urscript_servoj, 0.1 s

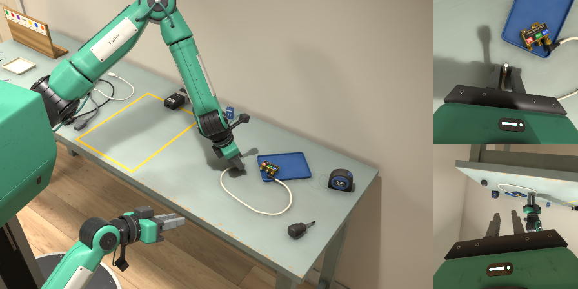R joints 55 20 -63 116 -139 51 -1, 539 135 951, 41 83 -39, -89 27 -36, 26. L joints -37 133 -3 113 -108 36 -74, 529 526 820, 29 29 -91, 73 -69 1, 25. Torso joints 541. Camera 991 -479 1836, -36 67 -65, 88 47 -1
servoj([0.9541, 0.3552, -1.0952, 2.0321, -2.4192, 0.8822, -0.0192]) # right
rq_move(195) # right
servoj([-0.6538, 2.3214, -0.0574, 1.9755, -1.8792, 0.6210, -1.2877]) # left
rq_move(197) # left
set_torso([0.541])

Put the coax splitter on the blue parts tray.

servoj([-0.6621, 2.3175, -0.0545, 1.9744, -1.8910, 0.6212, -1.2787]) # left
